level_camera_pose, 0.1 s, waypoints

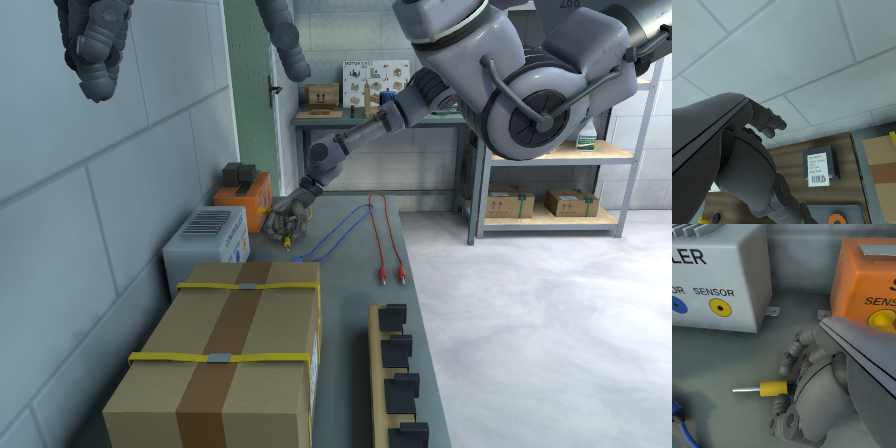R -132 492 1036, 2 82 -57, -97 14 17, 10, tips 15 29 108, 22 64 109, 5 44 74, -11 40 67, -27 38 60. L -81 24 301, 0 100 0, 93 0 38, 96, tips 15 12 123, 26 -105 124, 5 -106 125, -16 -106 122, -40 -102 103. Base. Camera 498, -1 40 92, 100 2 0
R467623509502582443403514517010t500500500i500500500m500500500r500500500l500500500 L480506325500600500593500538096t500500500i500500500m500500500r500500500l500500500 B500500500

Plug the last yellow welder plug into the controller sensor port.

R467626509502582443403514517011i500501500l500500499 L480506325500600500593500537096
